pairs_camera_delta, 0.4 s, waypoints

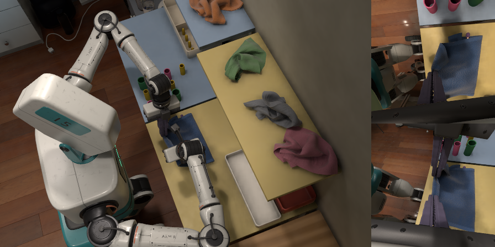R -49 103 1544, -27 6 96, 90 -32 28, 3. L -87 35 1585, 0 66 75, 90 -32 28, 3. Base. Camera 1515, -9 -47 -88

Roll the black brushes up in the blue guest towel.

R: position x=-7 y=+17 z=+23 rotation rx=-0.4 ry=-0.6 rz=-0.2 grip=-3 | L: position x=-8 y=+17 z=+25 rotation rx=-1.0 ry=+0.0 rz=-0.6 grip=-3 | base forward=+0 left=+0 turn_left=+0.0
